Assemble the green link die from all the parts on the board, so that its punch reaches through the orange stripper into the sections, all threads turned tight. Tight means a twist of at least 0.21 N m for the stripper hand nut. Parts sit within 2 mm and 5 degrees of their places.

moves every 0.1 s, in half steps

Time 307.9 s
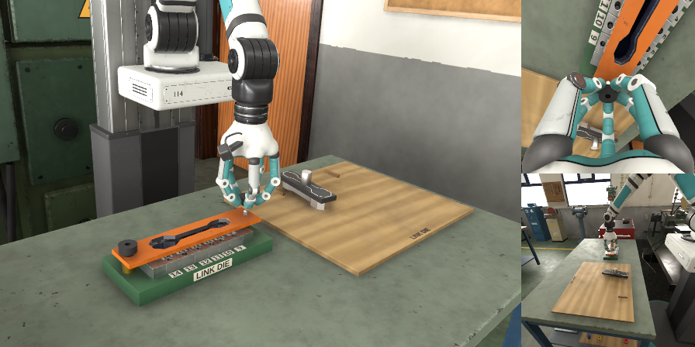C521 R499596450500600500478500597024t500480645i518494646m512516645r489516645l481494646e469462516

R497500501498500499500
R497502501496500500500
R497506501493500501500
R498508499
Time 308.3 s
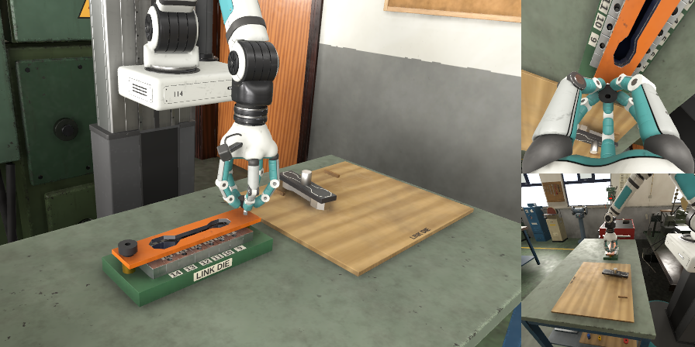C521 R499597450499600497478503597024t500480645i518494646m512516645r489516645l481494646e469462516

R500510500
R499508502
R497506501
Rt500509495i488504493m494489494r506489494l513507492
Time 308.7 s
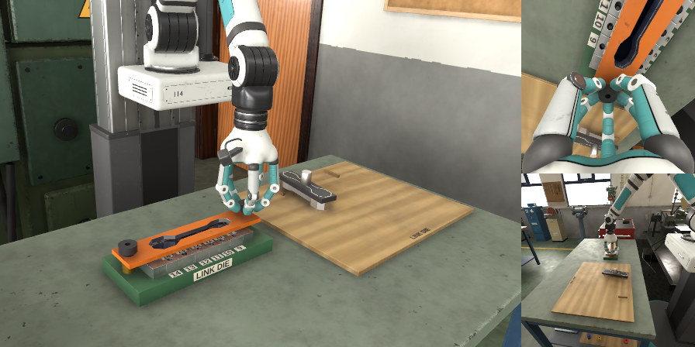C521 R499599450499600497478503597024t500480645i518494646m512516645r489516645l481494646e469463515

hold
hold
R498498499503546499500
R498498499505592498500
R498498499503606497500
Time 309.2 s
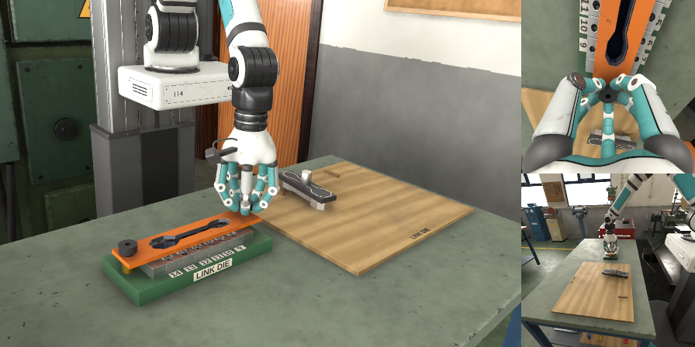C521 R499599450500600499512501599024t500480645i518494646m513516646r489516646l481495646e469463514

R497500501501604498500m492489494l513505493
R497498501500604500500
R497498501500604500500
R497500501500604500500
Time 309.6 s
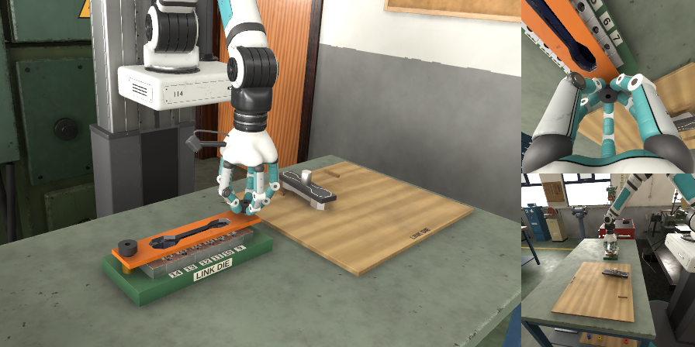C521 R499599450500600500579500561024t500480645i518494646m513516646r489517646l481495646e469463514

R497500501500604500500
R498498499500604500500t500508496i488505494m492489493l513504493
R498500499500604500500
R497500501500604500500
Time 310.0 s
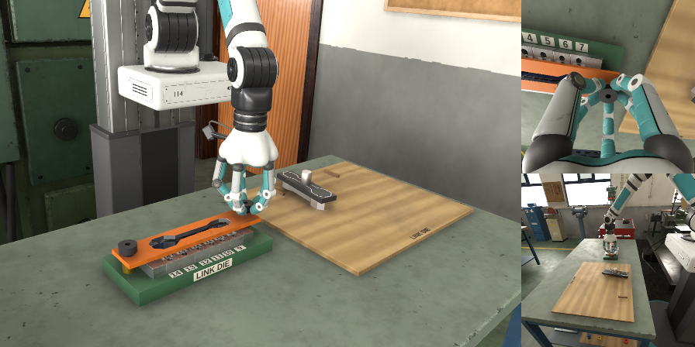C521 R499599450500600500599500486024t500480645i519494646m513516646r489516646l481494646e469463514

R497498501500604500500
R498500499500604500500
R498500499500604500500
R497498501500604500500
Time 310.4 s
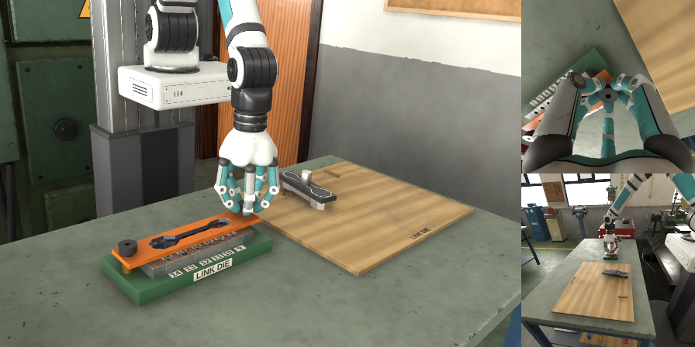C521 R499599450500600500560500420024t500480645i519494646m513516646r489516645l481494646e469463514

R497500501500604500500
R497500501500604500500
R497498501500604500500
R497500501500604500500
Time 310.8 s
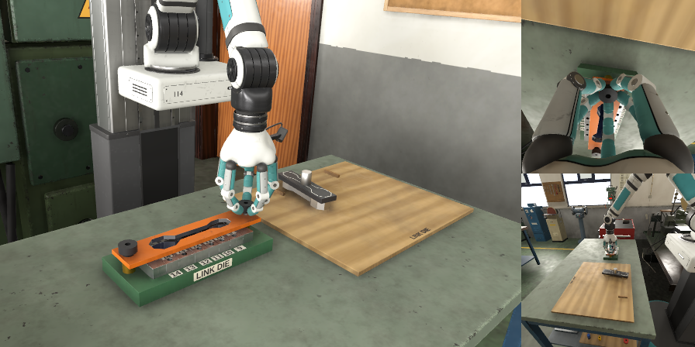C521 R499599450500600500485500401024t500480645i519494646m513516646r489516646l481494646e469463514

R497500501500604500500i487506493m491489493r504488494
R497500501500604500500
R498500499500604500500
R497500501500604500500
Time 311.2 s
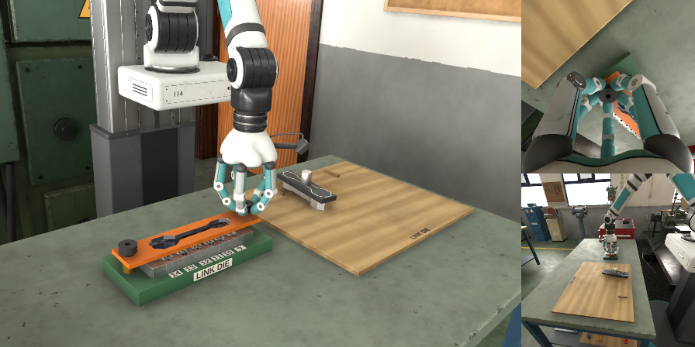C521 R499600450500600500419500442024t500480645i518494646m512516646r488516646l481494646e469463514

R497500501500604500500
R497500501500604500500
R497500501500604500500
R497500501500604500500i488505493r506489494
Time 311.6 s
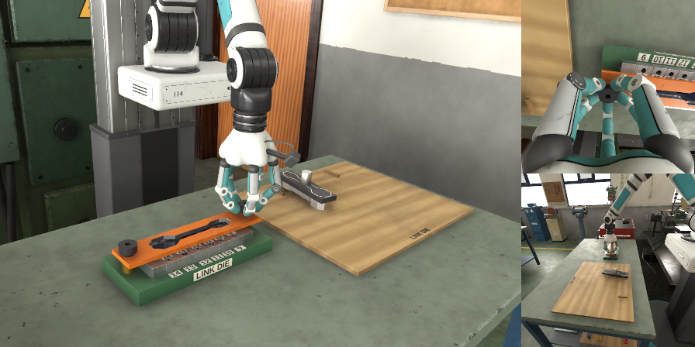C521 R499600450500600500401500517024t500480645i518495646m512516646r488515646l481493646e469463514

R497500501500604500500
R497500501500602500500
R497500501500572500500
R497500501500530500500
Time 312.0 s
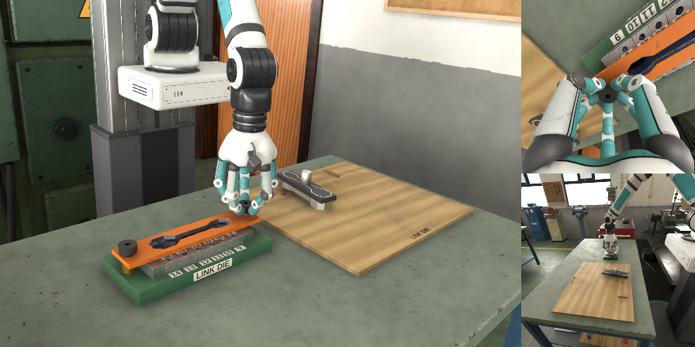C521 R499600450500600500435500576024t500480645i518495646m512516646r488516646l481493646e469463514

hold
hold
Rt500506497i492503496m495492496r504493496l508504496
R497500501500498500500t500501499i498501499m499498499r501498499l502501499
R497500501500494500500t500499500i501500500m500501500r500501500l499500500
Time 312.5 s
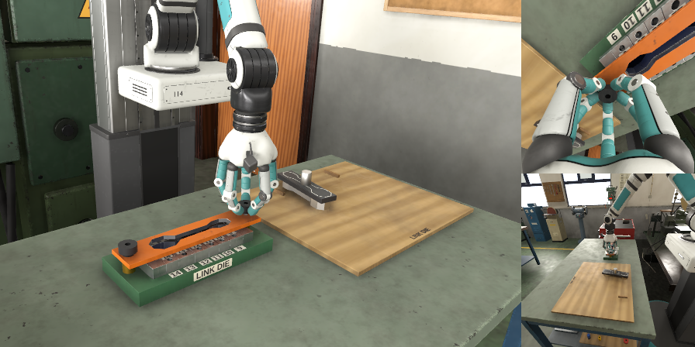C521 R499600450500600500437500578025t500479645i518494646m512517646r488516646l481493646e469463514

R498500499500484500500
R498500499500452500500t500499500i501500500m501501500r500501500
R497498501500418500500r500501500l499500500
R499498502500402500500t500496500i504498500m503503500r498503500l497500500
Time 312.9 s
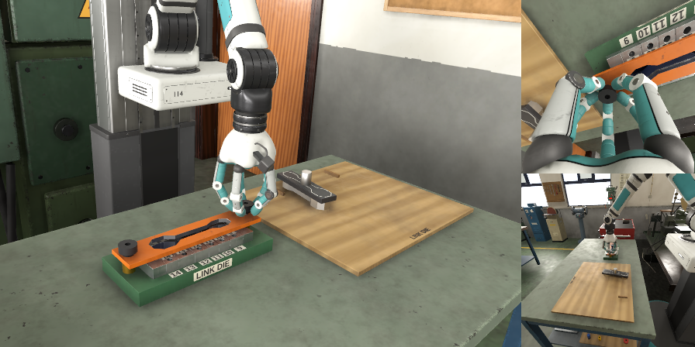C521 R499600450500600500414500551028t500478645i520495646m512518646r487518646l479492646e469464514

R499498502500398500500t500497500r498503499l497500499
R499498502500398500500
R497496501500400500500t500499500i504498500m502502500r498503500l497499500
R497496501500400500500t500498501
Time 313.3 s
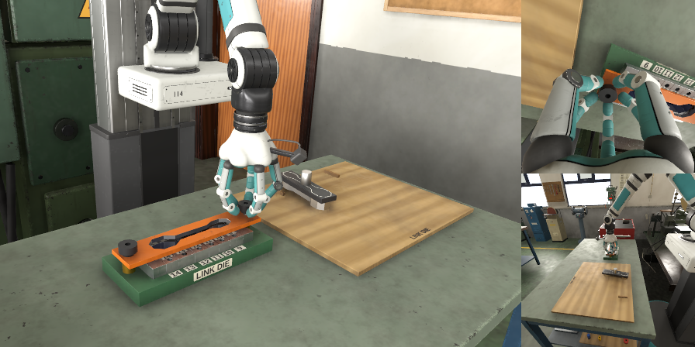C521 R499600450499600500403499476035t500475645i524493646m515521646r485520645l476492646e469463514

R497498501501398498500r499502501
R500498500501398498500t500498501m501501501l499500501
R500498500500398500500i501500501
R499498502500398500500
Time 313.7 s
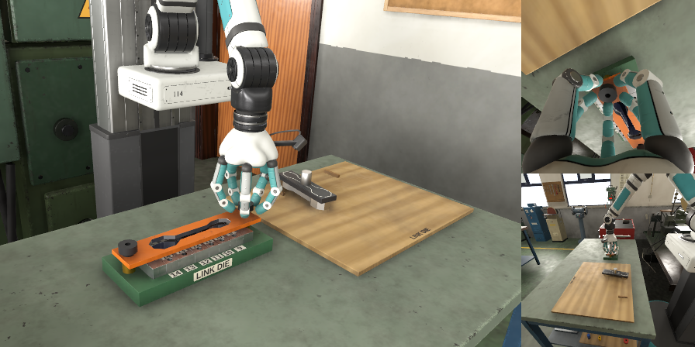C521 R499599449500600500448500415039t500473646i526491646m516522647r484522646l474491647e469463514

R497498501500400500500
R497498501500400500500
R499498502500400500500
R499498502500398500500
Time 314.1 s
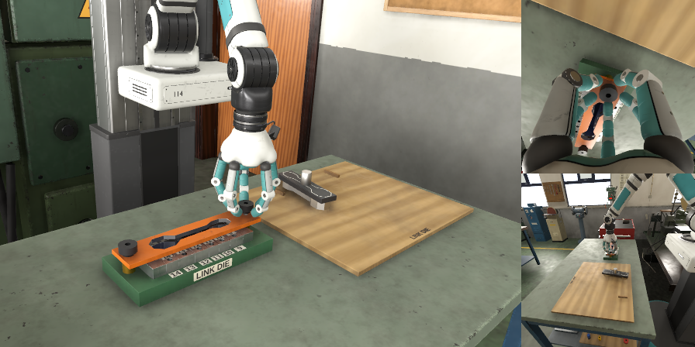C521 R499599450500600500522500402039t500473646i527491647m516523647r484522646l474492647e469463514

R497498501500398500500
R497498501500400500500
R499498502500400500500
R499498502500398500500
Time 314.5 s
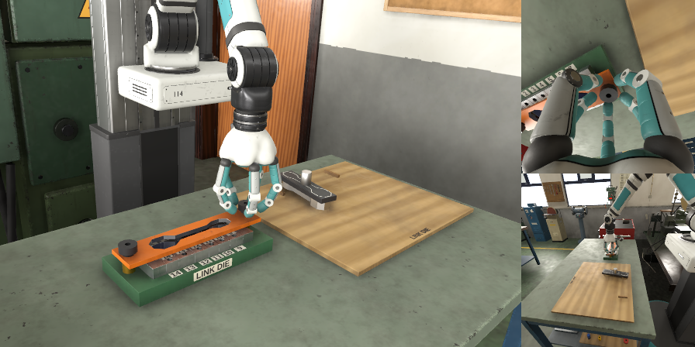C521 R499599450500600500584500445039t500473646i527491647m516523647r484522646l474492647e469463514

R497498501500398500500
R497498501500400500500
R499498502500400500500
R499498502500398500500
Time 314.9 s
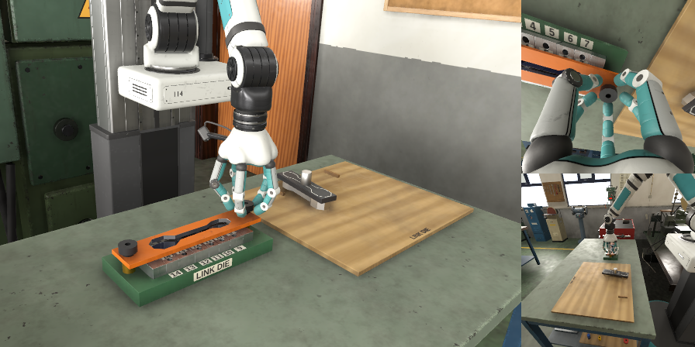C521 R499599450500600500598500519039t500473646i527491647m516523647r484522646l474492647e469463514

R500498500500398500500
R498496499500400500500
R497498501500400500500
R497498501500398500500
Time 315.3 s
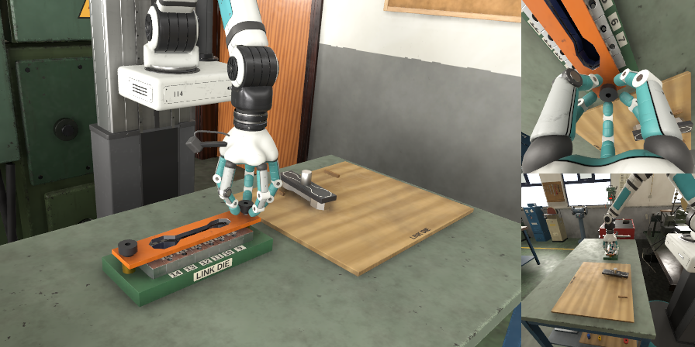C521 R499599450500600500557500582039t500473646i527491647m516523647r484522646l474492647e469463514

R499498502500398500500
R499498502500400500500
R499498502500410500500
R497498501500446500500
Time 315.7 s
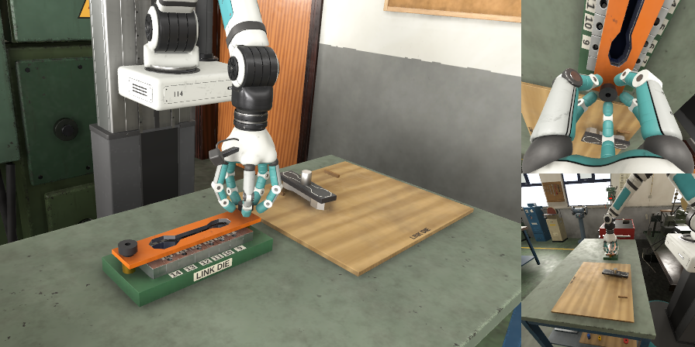C521 R499599450500600500486500599039t500473646i527491647m516523647r484522646l474492647e469463514

R497498501500482500500
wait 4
R499498502
hold
hold
Ri499500500m499499500l501500500
Rt500504500i496501500m497496500r502497500l504501500
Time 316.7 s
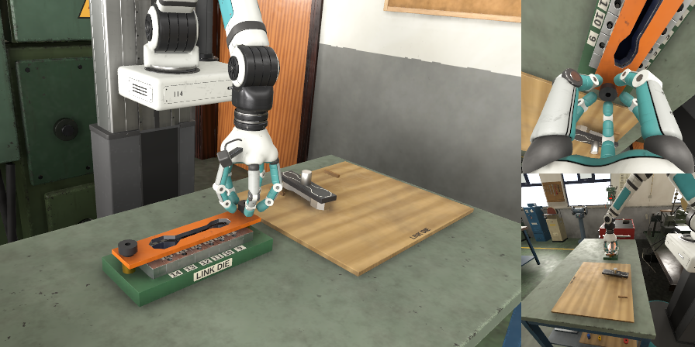C521 R499599450499600500478500598039t500473646i527492647m516522647r484522646l474492647e469463514

R499498502500502500500t500505500i494502500m497495500r503497500l505502500
R499498502500506500500t500505500m496495500r503496500l505502500
R497498501500514500500t500505500i495502500r503496500l505502500
R497500501498548499500t500501500i498501499m498498499r501499500l502501499
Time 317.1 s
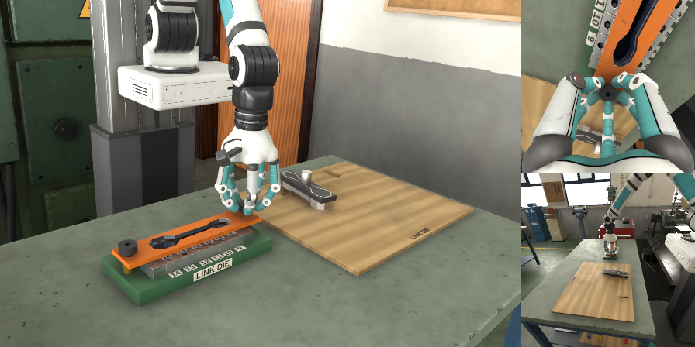C521 R499599450499600500484500599028t500478647i522493647m513517647r487519647l479493647e469463514

R499500502498584499500t500503498i493502497m496495497r503496498l506502497
R499498502501598498500t500506496i489503494m493491494r505493495l511502494
R497498501501600498500t500509495i488504493m491489493r507490494l513503493
R497498501500602500500t500510495i487505493m491488492r506491494l514503493
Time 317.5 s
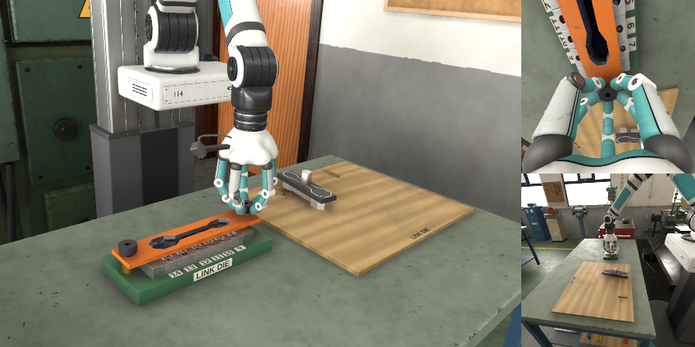C521 R499599450500600500550500586024t500479646i519494646m512516646r489516645l481494646e469463514

R497496501500602500500
R497496501500602500500
R497496501500602500500
R499496502500602500500
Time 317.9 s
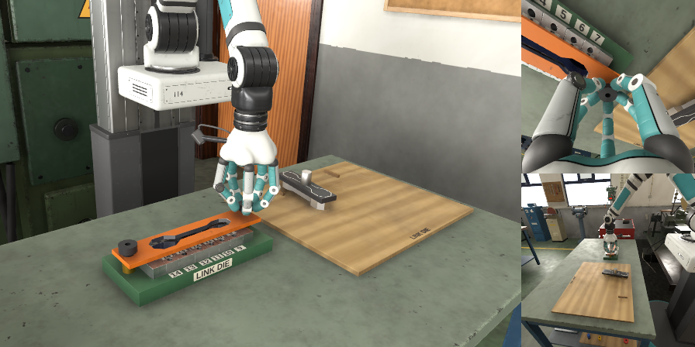C521 R499599450500600500597500526024t500479646i519494646m511516646r489515645l481494646e469463514

R498496504500602500500
R497496503500602500500
R497496503500602500500
R498496504500602500500
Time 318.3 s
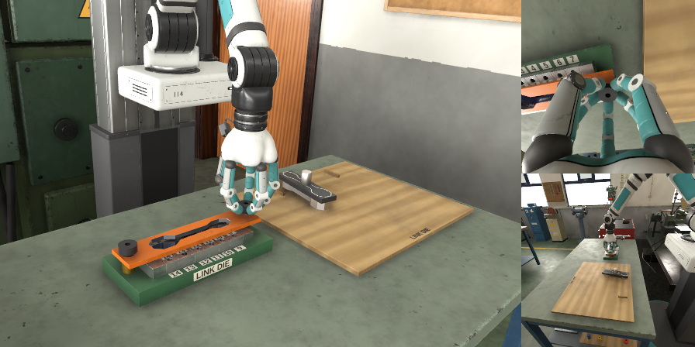C521 R499599450500600500587500451024t500479645i519494646m511517646r489516645l481494646e469463514

R498496504500602500500
R498496504500602500500
R498496504501600498500
R498496504501600498500
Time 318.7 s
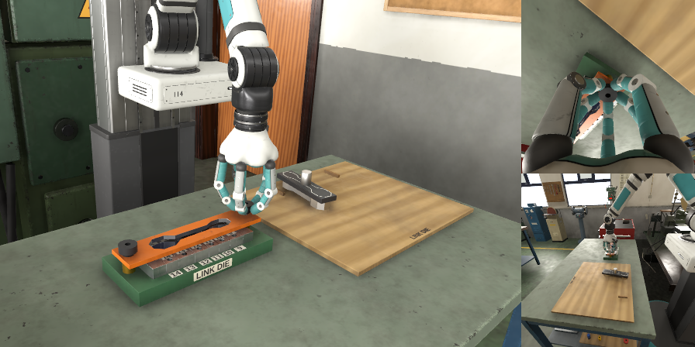C521 R499599450500600500528500404024t500480645i519495646m511517646r489516645l481494646e469463514

R498496504500602500500
R498496504500602500500i488503494m493487492r506491494
R498496504500602500500
R499496502500602500500
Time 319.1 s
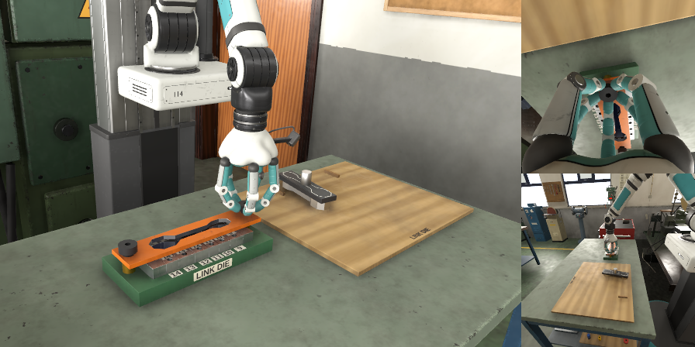C521 R499599450500600500452500412024t500480645i519494646m512516646r489516645l481495646e469463514

R499496502500602500500
R499496502500602500500
R499496502500602500500
R499496502500602500500
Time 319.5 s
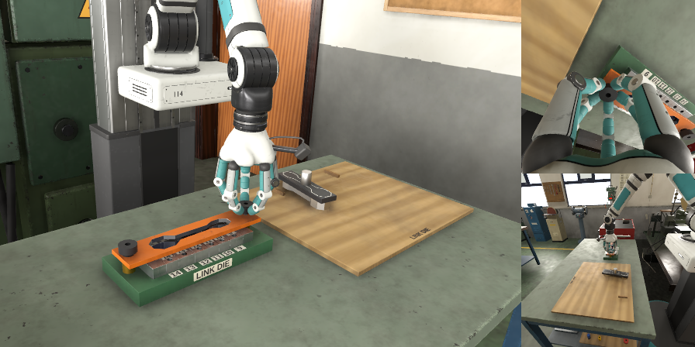C521 R499599450500600500404500471024t500480646i519494646m512516646r489516644l481495646e469463514

R499496502500602500500
R499496502498602499500
R499496502498602499500
R499496502500602500500
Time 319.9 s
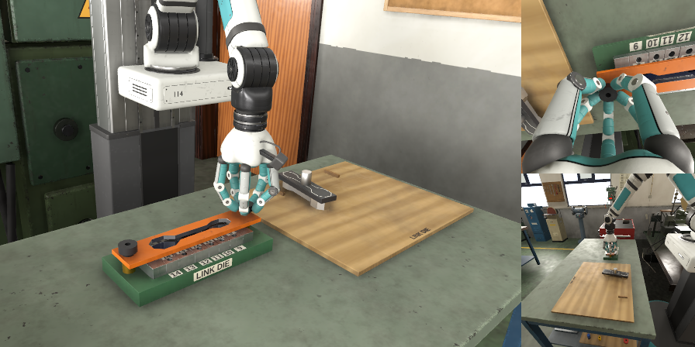C521 R499599450500600500411500546024t500479646i519494646m512516646r489516644l481494646e469463514

R499496502500592500500
R499496502500554500500
hold
hold
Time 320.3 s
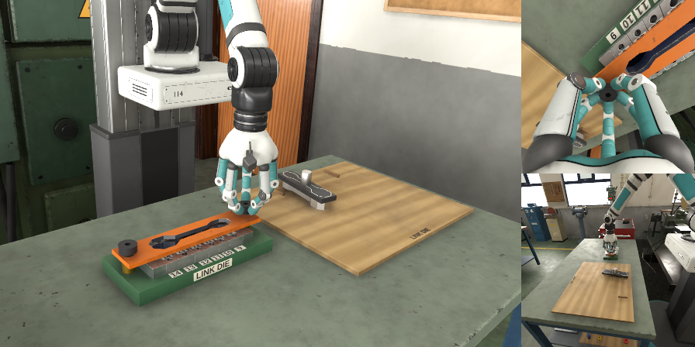C521 R499599450500600500439500579024t500479646i519494646m512516646r489516644l481494646e469463514

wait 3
R499494502
hold
Ri488504493r505491495l513502493
Rt500506497i492503496m495491495r502495498l509500496
hold
Rt500504498i494502497m496494497r501496498l506500497
Rt500502499i498501499m499498499r501499499l502501499
R499496502500498500500t500500499i500500499m500500499r500500499l500501500
R499496502500494500500t500499500i501500500m500500499l499500500
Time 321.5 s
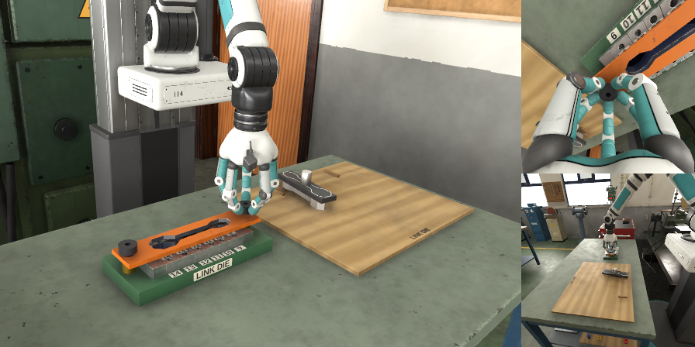C521 R499599450500600500438500579026t500478646i521494646m513517647r489516645l481494646e469463514

R499496502500484500500m500500499r500501500
R497496501500448500500t500499500m500501500r499501500l499500500
R497498501500414500500t500497500i502499500m502502500r498503500l497499500
R499498502500402500500i503498499m502503500r498503500l496499499
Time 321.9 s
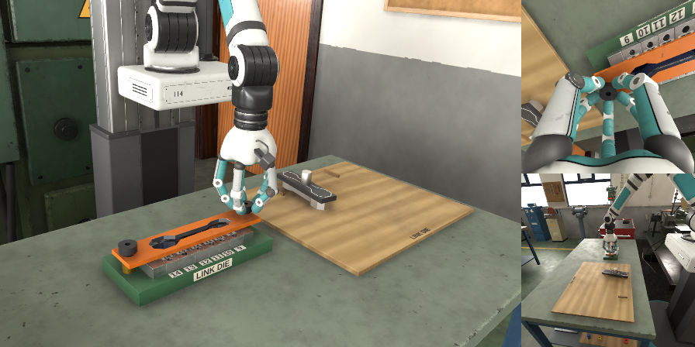C521 R499599450500600500414500551029t500477646i522494647m513518646r488518645l479493646e469463514

R499498502500400500500i503498499m502502500
R497498501501398498500t500498500i503498500m502502500r498502501l497499500
R497500501501398498500m501502500r498502501l497499500
R497500501500398500500t500498501r498502502l498499501
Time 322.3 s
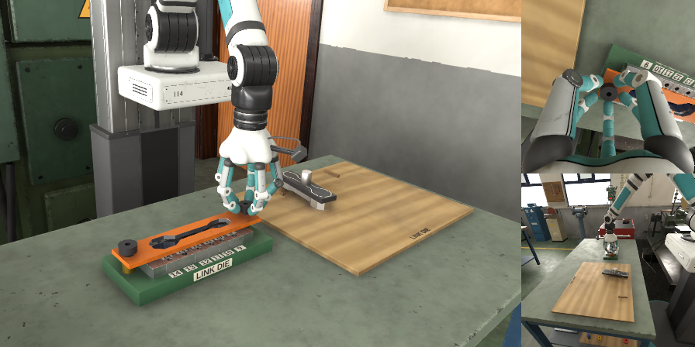C521 R499599450500600500403500476036t500474646i525491646m516521646r486520645l475492646e469463514

R497498501500398500500
R499498502500398500500r499501501
R500498500500398500500i501500500r499501500
R497498501500398500500
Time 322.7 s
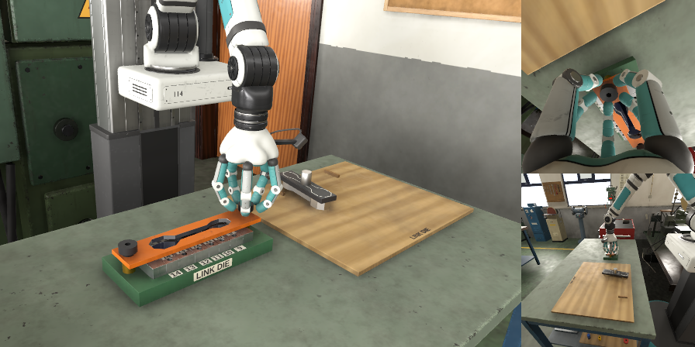C521 R499599450500600500448500415039t500472647i526491646m516522646r484522647l474491646e469463514

R497498501500400500500
R497498501500400500500
R500498500500398500500
R499498502500398500500
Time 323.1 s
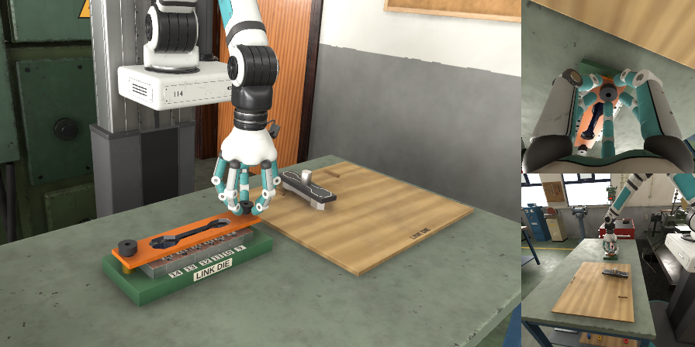C521 R499599450500600500523500403039t500472647i526491646m516522646r484523646l474491646e469463514

R499498502500398500500
R497498501500398500500
R497498501500398500500
R497498501500398500500
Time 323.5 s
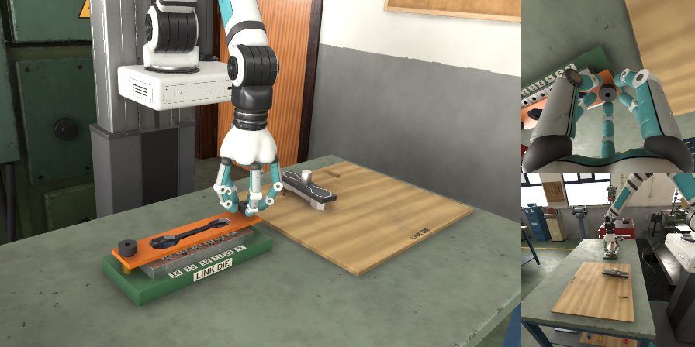C521 R499599450500600500585500447039t500472647i526491646m516522646r484523646l474491646e469463514

R499498502500398500500
R500498500500400500500
R500498500500400500500
R497498501500398500500
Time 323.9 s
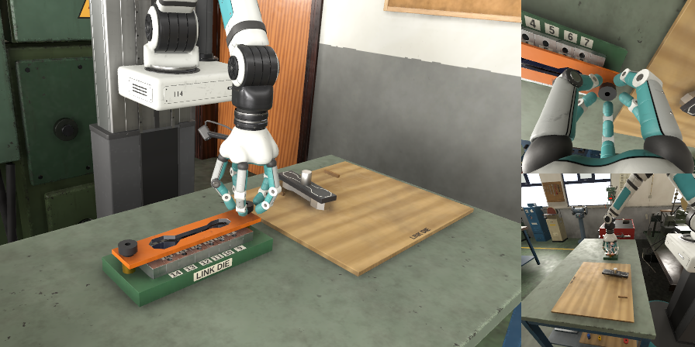C521 R500599450500600500598500521039t500472647i526491646m516522646r484523646l474491646e469463514

R497498501500398500500
R497498501500398500500
R499498502500398500500
R499498502500398500500
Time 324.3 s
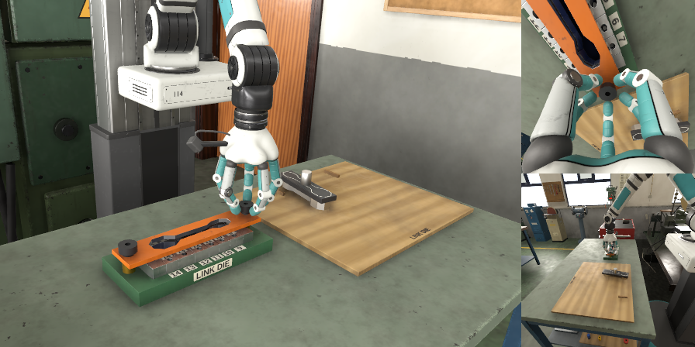C521 R499599450500600500555500584039t500472647i526491646m516522646r484523646l474491646e469463514

R497498501500398500500
R497498501500400500500
R497498501500412500500
R499498502500450500500
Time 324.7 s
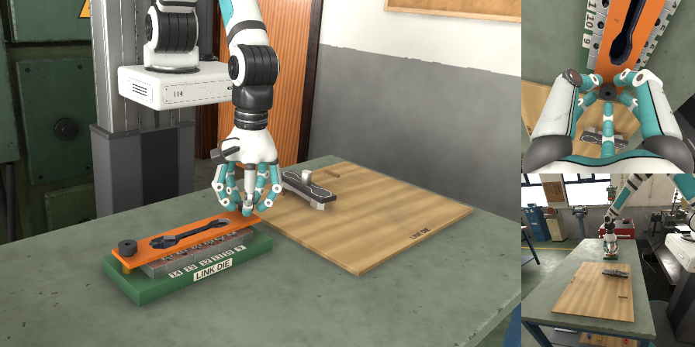C521 R499599450499600500484500599039t500472647i526491646m516522646r484523646l474491646e469463514

hold
hold
R497498501501500498500
hold
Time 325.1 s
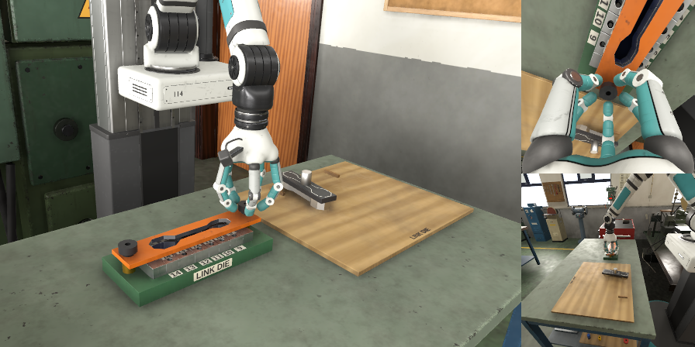C521 R499598450500600500477500597039t500472647i526491646m516522646r484523646l474491646e469463514

Rt500503500i499501500m499499500r501498500l502501500
Rt500506500i496502500m498497500r503496500l504502500
R499498502498504499500l504502500
R497498501498506499500t500505500i496501500m498496500r503496500l505501500
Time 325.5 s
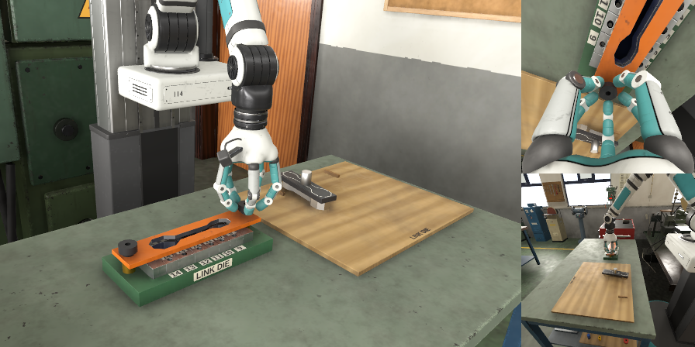C521 R499598450500600500479500598032t500477647i524492646m514520646r486520646l477493647e469463515

R497498501500520500500i496501500m498496500r503496500l504501500
R498500499500556500500t500502499i499500500m500499500r501499500l501500500
R499500502500588500500t500505497i495502497m497496497r503496497l505502497
R499498502500600500500t500508496i490503495m494492495r506492495l511503494
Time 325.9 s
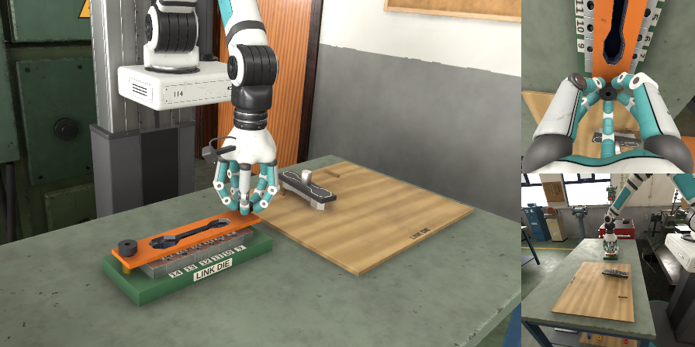C521 R499599450500600500518500598027t500479647i521493646m513517646r488517646l480494646e469463514

R499498502500602500500t500511494i487504493m491489493r508489493l513504492
R497498503500602500500i489504494m492490494r506491494l512504494
R497496503500602500500m493491494l511504494
R498496504500602500500
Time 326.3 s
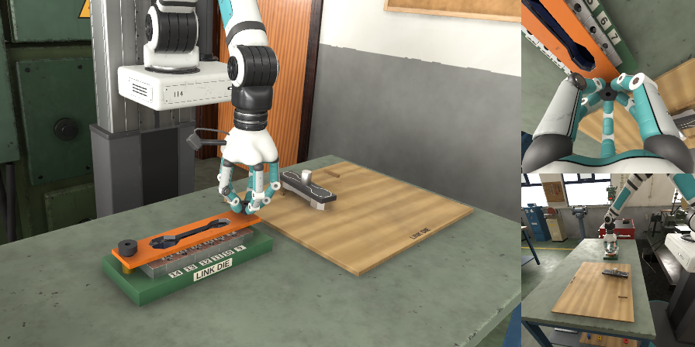C521 R499599450500600500582500558024t500480646i519494645m512517645r489516645l481494645e469463514

R498496504500602500500
R498496504500600500500
R498496504501600498500
R498496504501602498500
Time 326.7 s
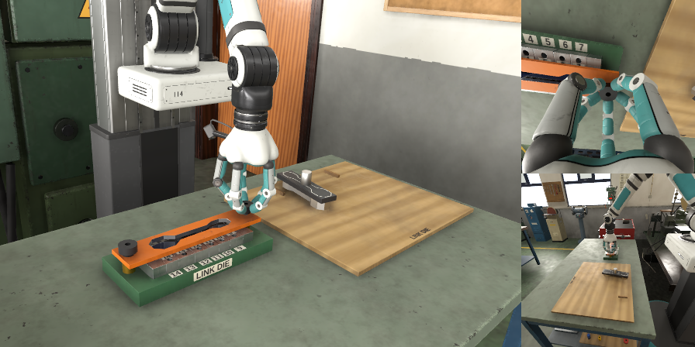C521 R499599450500600500599500484024t500480646i519494645m512517645r489516645l481494645e469463514

R498496504500602500500
R498496504502602501500
R498496504500602500500i490502495m495489494r507491494
R501496503500602500500
